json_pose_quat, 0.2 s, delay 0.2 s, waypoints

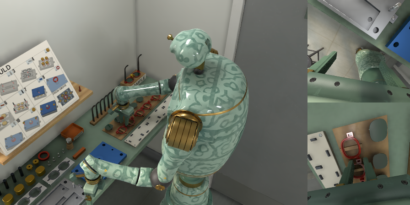R 429 -257 863, 0 -1 -100, 95 -32 0, 25. L 387 264 911, 0 0 -100, 0 -100 0, 110. Base. Camera -93 1138 2321, 18 -73 -66, -97 -26 1
{"right": {"position": [0.429, -0.257, 0.863], "rotation": [0.002, 0.813, 0.582, -0.005], "gripper": 0.025}, "left": {"position": [0.387, 0.264, 0.911], "rotation": [0.000, 1.000, 0.000, -0.001], "gripper": 0.110}, "base": [0.000, 0.000, 0.000]}

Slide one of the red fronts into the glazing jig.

{"right": {"position": [0.428, -0.257, 0.852], "rotation": [-0.002, 0.813, 0.582, -0.001]}, "left": {"position": [0.387, 0.263, 0.910]}}
